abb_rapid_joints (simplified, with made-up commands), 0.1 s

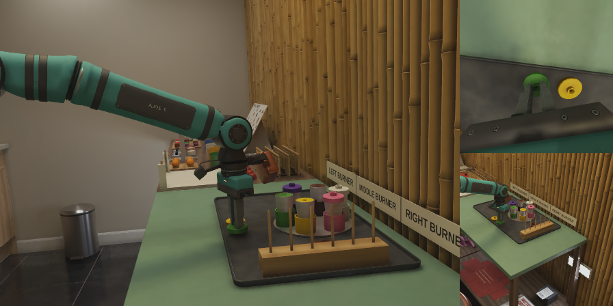R joints -35 4 108 0 68 -5, 564 352 838, 0 0 -100, -64 77 0, 16. Base. Camera 806 -617 1168, -25 96 -15, 97 24 -6
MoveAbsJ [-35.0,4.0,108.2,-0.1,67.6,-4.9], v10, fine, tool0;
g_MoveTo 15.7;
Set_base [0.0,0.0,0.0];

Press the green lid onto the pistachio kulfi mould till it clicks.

MoveAbsJ [-34.7,5.0,101.4,-0.1,73.4,-2.6], v300, fine, tool0;
g_MoveTo 9.8;
